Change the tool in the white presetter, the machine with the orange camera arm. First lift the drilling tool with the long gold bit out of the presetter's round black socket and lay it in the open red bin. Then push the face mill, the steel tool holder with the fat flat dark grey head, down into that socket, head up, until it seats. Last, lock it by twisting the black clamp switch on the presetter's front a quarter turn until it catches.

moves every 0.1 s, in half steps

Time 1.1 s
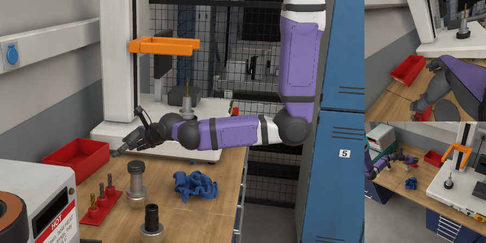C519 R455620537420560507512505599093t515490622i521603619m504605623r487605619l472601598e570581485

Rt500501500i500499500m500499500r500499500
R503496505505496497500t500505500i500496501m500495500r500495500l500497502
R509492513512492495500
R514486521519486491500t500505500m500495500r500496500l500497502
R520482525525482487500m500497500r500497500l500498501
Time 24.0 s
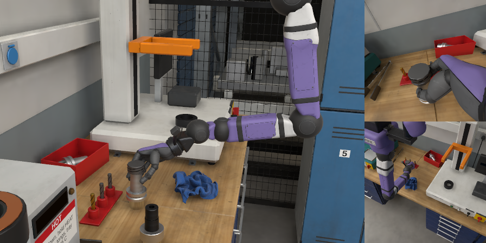C519 R467638524458565437416500555034t515521622i520570623m504572623r488564620l472566608e594596535

Rt502524492i500487497m500492497
Rt504538483i500479494m500488496
Rt504541481i500477493m500487496r500493498
Rt503533486i500481495m500490497r500495499
R500486500t504536483i499479494m501488496r500494498
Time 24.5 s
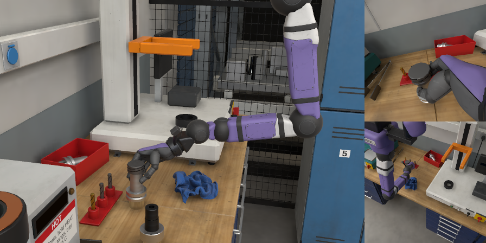C519 R467638524459565436416500555030t516524622i522568623m504570623r487563619l472566608e594596535

R500464500t505541479i499476492m501486495
R505444518500506500500t506544476i499473491m501485495r501494498
R514438550497516497500t507544475i499474491r501495499
R528444584495524494500
R536454601495530494500t508544475m500484494
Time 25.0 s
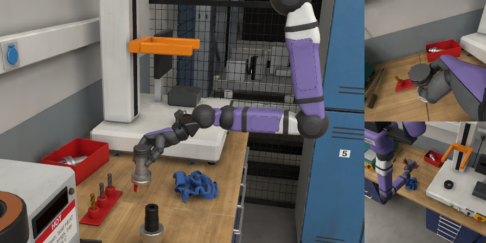C519 R471629532455565439422503562029t513525621i522568623m505571623r487563619l472566608e597595532

R532458608497532497500
R529466609497532497500
R524466612499530497500
R522466611498530499500
R524466612500530500500
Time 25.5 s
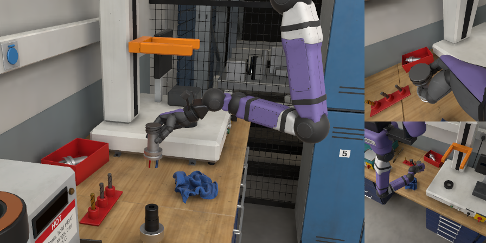C519 R479620563440565453443507582029t514525621i521568623m505571623r487563619l472566608e594594522

R525466610502528501500
R527462609502528501500
R530458608502528501500t509544475r501494498
R537456604502530501500
R540454602502530501500
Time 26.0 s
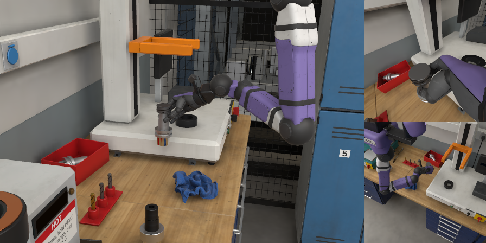C519 R487611590430565470465505594029t514525621i521568623m505571623r487563619l472566608e584596522

R543456599500532500500
R544458602500532500500
R547462600500530500500t509544475i499473491r501496499
R545466604500528500500
R543470605500528500500
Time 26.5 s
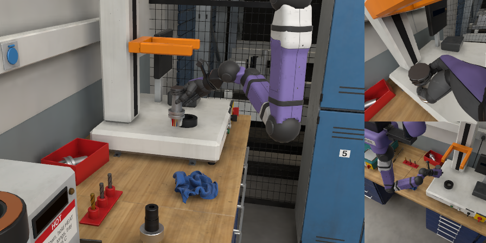C519 R497603613425565487488506599029t515525622i523568623m505570623r488563619l472566608e576598531

R538476606500526500500
R533482609500522500500
R528486613500516500500
R524494599500512500500
R516508572500508500500
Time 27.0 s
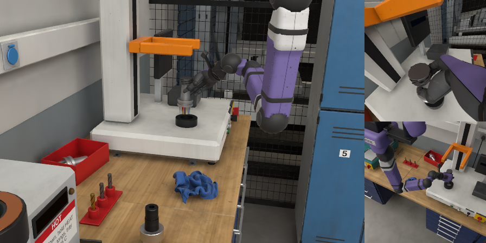C519 R506599641424565500505506600029t515525622i523568623m505571623r488563619l472566608e572598549

R507516538
R500510515
R499498504
hold
hold
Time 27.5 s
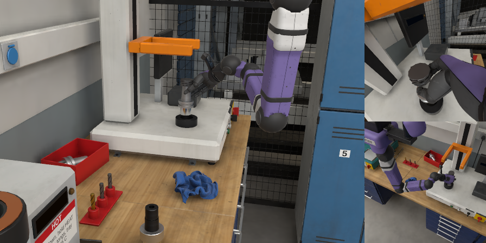C519 R507602646424565501507506600029t515525622i523568623m505570623r488563619l472566608e572598550

hold
hold
R499494502
R497494501
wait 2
Rt509544474i497472490m500483493
hold
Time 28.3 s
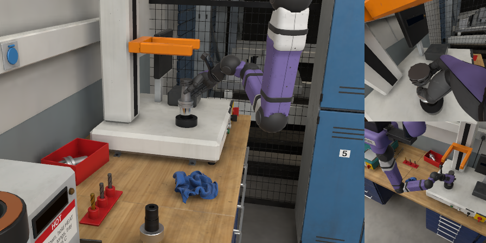C519 R506602645424565501507506600029t516525622i522568623m505570623r488563619l472566608e572598550

R502496501
R504504499501500498500
R509512499
R506522500501500498500
R504524501
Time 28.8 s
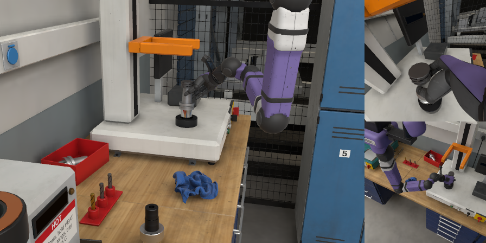C519 R507605645425566501507506600029t518525622i521568623m504570622r488561618l472566608e572598548

R500528500
R500528500
R501532496t503543475m500485494r500500501
R501534490
R502538486t498541477i499468489r500502501
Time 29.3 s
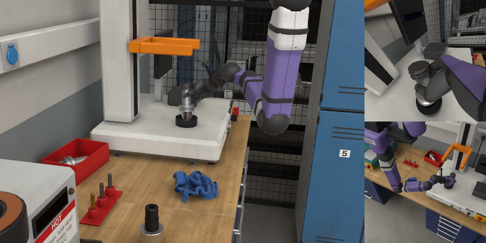C519 R507608648424565503507504600028t525527620i521571623m504569622r488560619l472566608e573598546

R501540482t498541477i499470491m500486496
R502536480
hold
Rm501485495r500498499
hold
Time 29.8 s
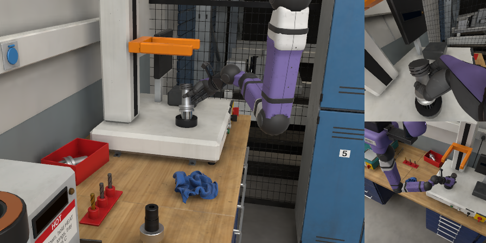C519 R507610648424565504508503600026t528531620i520574623m503571623r488562619l472566608e573598545

hold
R502514480r500496499
R502500480
R503486484
R501476490r500499500
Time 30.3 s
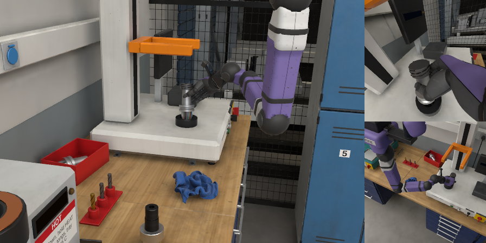C519 R507609647425566503507504600027t526530620i519574623m503572623r488562619l472566608e573598546

R499468497
R499462502t501540475i501470491
R501470504500500500500
Rt504541475
hold
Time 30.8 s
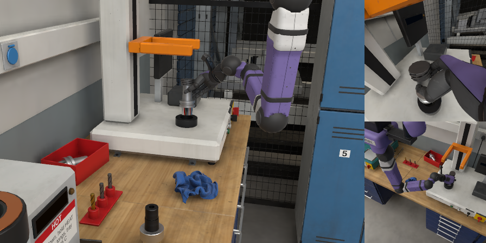C519 R508603646425567502507506600028t521528621i520572623m503572623r487563619l472566608e572598550

hold
R499498497508500502500
R498500493515500505500
R499504489518500503500t504541475r500499500
R500504492518500503500
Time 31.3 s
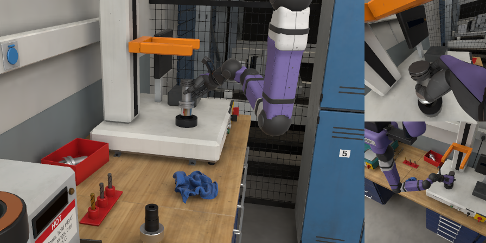C519 R507603645424565506507499600028t523528621i520572623m503571623r487562619l472566608e573598543

R501506496
R501510496506500502500t504541475m501485495r500502500
R501510503
R501510503
R502510501t503542474m501487495r501495499
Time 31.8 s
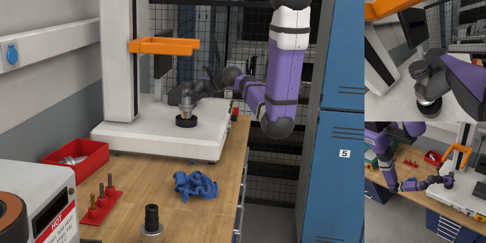C519 R507607645424564510507493599027t526528621i519572623m503569623r487563619l472566608e574598539

R500508500
hold
Rt500541475m501489497r500504501
Rr499507501
Rr499505501
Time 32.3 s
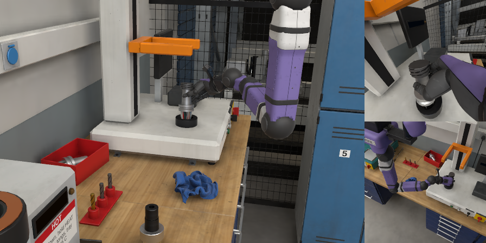C519 R508608645423563511507492599026t529529620i519572623m503568622r488561619l472566608e574598538

Rm502489496r500496499
R499500502
R500496506
R502494513t498541475r500501500
R502492520r500504501
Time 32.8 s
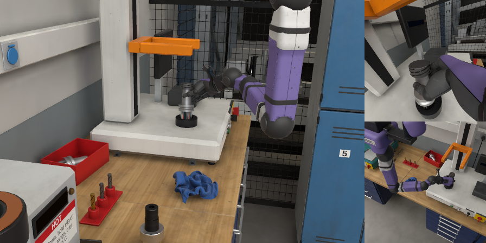C519 R508608646424564510507493599026t530529620i519572623m503568622r488559618l472566608e574598539

R502494520
R500496513r500499500
R501502504
R502506501
R500506500r500501500
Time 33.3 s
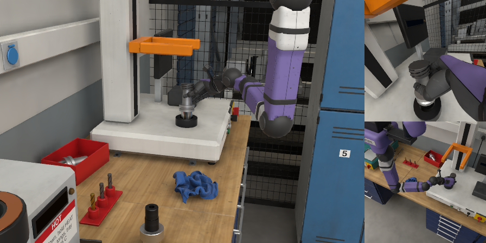C519 R508609648424564510507493599026t528529620i519572623m503569622r488561619l472566608e574598541

hold
hold
Rr500499500
hold
R500494500
R500498494504500501500r500501500
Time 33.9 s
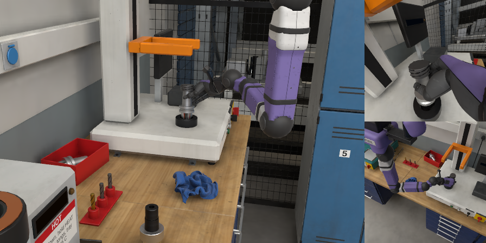C519 R508610648424564510507492599026t528529620i519572623m503569622r488561619l472566608e574598541

R500504485508500500500
R502508480512500502500
R501508482512500502500t500541474r500499500
R501508490508500500500
R501512498
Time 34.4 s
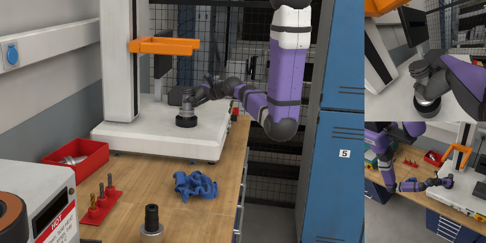C519 R508613644423562515507484599026t528529620i519572623m503569622r488561619l472566608e575598534

R500512500r500501500
R502512501
R500504500
Rr500499500
Rr500498499
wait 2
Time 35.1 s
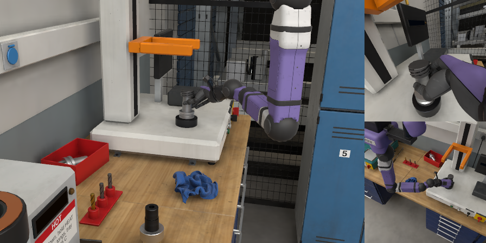C519 R508615645423562516507484598026t529529620i520572623m504569622r488561618l472566608e575598533

R498506499t499523490i500485497m500494498r500501500
Rt499500500i499500500m499500500r500501501
Rt500499500i500501500m500502500r500502501l500502500
Rt500498500i500503500m500503500r500504500l500503500
Rt500498499i500504500m501504500r500505500l500505500
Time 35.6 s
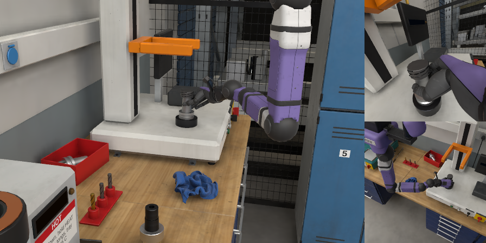C519 R508616644423562515507484599033t530524621i519574623m503571622r488563619l472568608e576598533

Rt496492500i500508500m500508500r500511500l501509500
Rt490483501i501514500m500515501r500520501l500513498
Rt486483501i501509500m500511501r500518501l500513498
Rt490491501i501504500l499510498
Rt495499500i501499500
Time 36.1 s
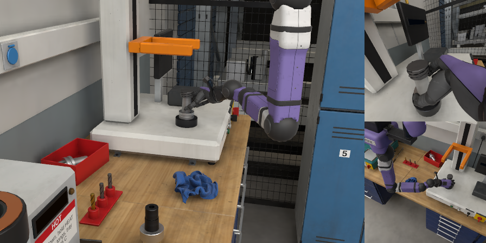C519 R508616645423562515507484599063t517508622i520586623m503585623r487584620l472585606e575598533

Rt498502500l500503499
Rt499502500r500501500
R509492499
R526478496
R542466492
R551460491
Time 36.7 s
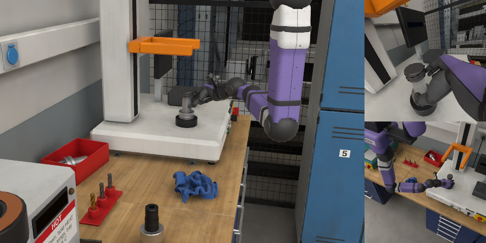C519 R512612644423562515507484599060t515510622i521585623m503585623r487585620l472586605e575598532

R553470504499502502500
R560492531499504504500
R564512557498504506500
R569526576498506508500
R571532581497506510500
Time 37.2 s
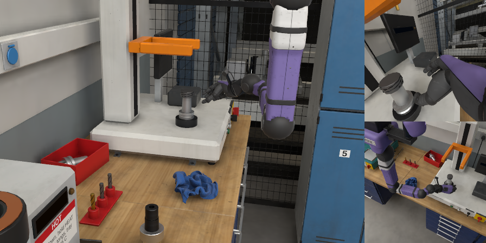C519 R528611653422560517511486598060t515510622i521585623m503585623r487585620l472586605e574598539

R573534581498508512500
R576530580498508512500
R576532578496506511500
R578530579495506509500
R578530579495506509500
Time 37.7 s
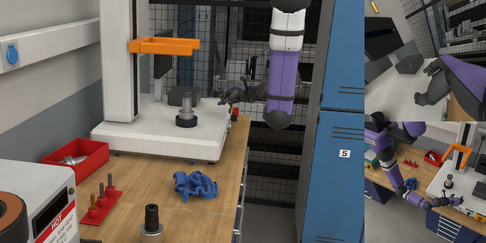C519 R547619673417552520517489598060t515510622i521585623m504585623r487585620l472586605e580596558

R579528577495506511500
R581526575495508511500
R584524574495508511500
R583524570493508510500
R579518564493508508500
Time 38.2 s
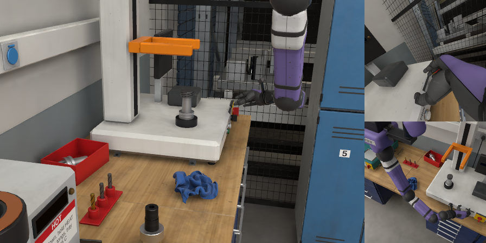C519 R567625691413544523524496597060t515510622i521585623m503585623r487585620l472586605e592587580

R562514549494508506500
R539510529495506503500
R517506514496504501500
hold
R498502499
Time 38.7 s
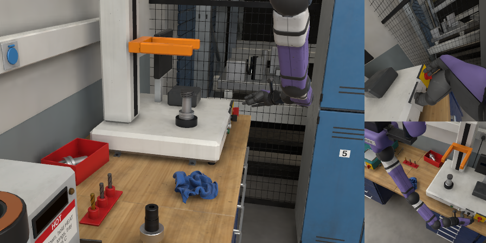C519 R577626698413542525528500596060t515510622i521585623m503585623r487585620l472586605e599580589

hold
hold
R500510500e500510500
R500528500e500528500
R501544498e500542500
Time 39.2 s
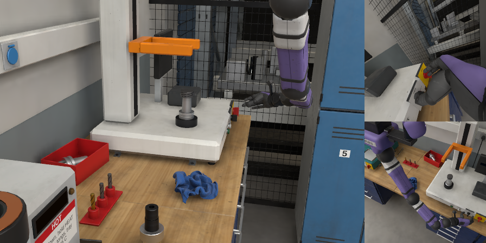C519 R577630698413542525528500596060t515510622i521585623m503585623r487585620l472586605e599582590

R500552500e501544503
R500554500e503542505
R500548500e501544503
R500534500e497548495
R500518500e498534493
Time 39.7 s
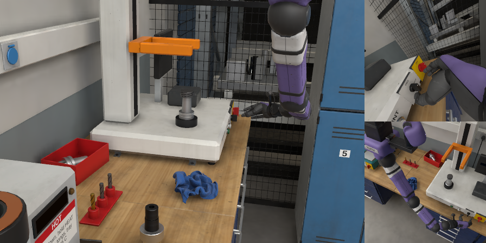C519 R577641698413542525528500596060t515510622i521585623m503585623r487585620l472586605e599593590

hold
hold
hold
hold
hold
R482510505t500508500i500493500m500491500r500492500l500492502
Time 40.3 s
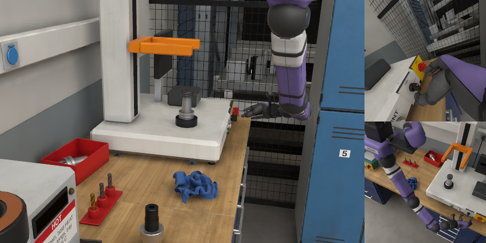C519 R577641698413542525528500596060t515510622i521585623m504585623r487585620l472586605e598595589

R466518508502500501500t500511500i500489500m500488500r500489500l500489502
R459520510t500510500m500487500r500489500l500489502
R468516509t500507500i500491500m500494500l500496501
R470516510m500496500r500495500l500496501
R470514508t500504500
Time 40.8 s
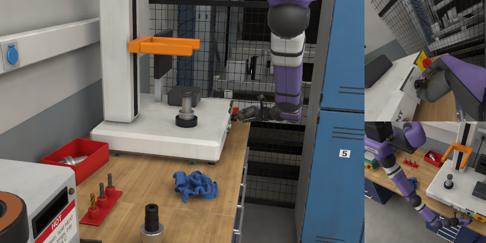C519 R568646701413542525528500596033t516523622i521571623m504571623r487572620l472574608e595594592

R482510505t500500499i500496499m501497499
Rt501513496i500490498m501495498
R500502500t499501500i500501500m500501500
Rm500502500
Rt499495502
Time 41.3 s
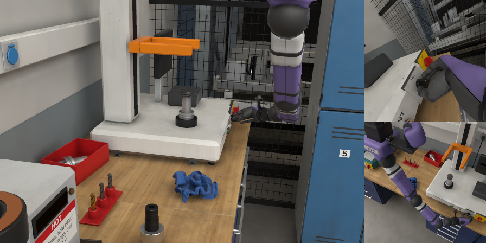C519 R566647701413542526528499596028t515526622i521569623m504570623r487571620l472572608e594594593

Ri500502500m500501500
hold
hold
R503500499
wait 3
Rt501508500i500502500m500492500r500501500l500501500
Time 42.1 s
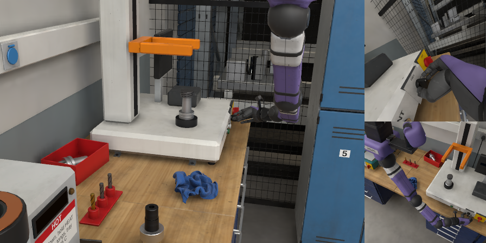C519 R566647701413542526528500596030t515525622i521570623m504570623r487571620l472572608e594594593

Rt503522497m500488499
Rt503521497i500502500m500487498
Rm500486496
Rt502516495m501486495
R499500502t503523491
